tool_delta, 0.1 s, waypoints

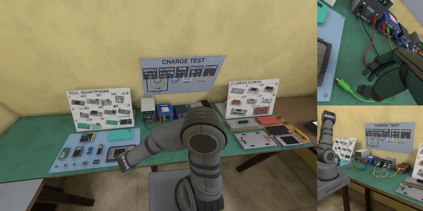R -85 621 243, 0 100 0, 43 0 90, 17, tips 13 25 104, 20 55 105, 5 54 105. Base. Head -6 44. Camera 690, 0 70 72, 100 0 0

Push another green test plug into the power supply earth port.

R500500510501500500501t500500500i500501501m500500500 B500500500 E502500
